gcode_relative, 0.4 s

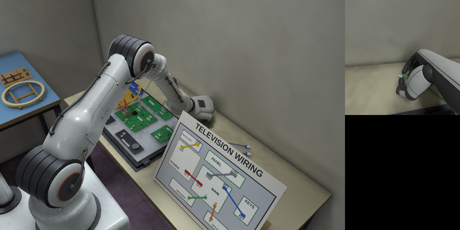R 784 278 -1, 21 48 -85, 91 -41 0, 7, tips 24 46 155, 25 88 157, 9 61 105, -14 57 94, -30 56 84. Base. Camera 9 -507 967, 47 58 -67, 78 -63 0

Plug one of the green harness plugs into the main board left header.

G91 G1 X-0.1 Y0.6 Z0.0 A0.0 B0.0 C0.0 S2.5
M100 (thumb) -0.1 4.6 -0.3
M100 (index) 0.2 -5.6 -0.2
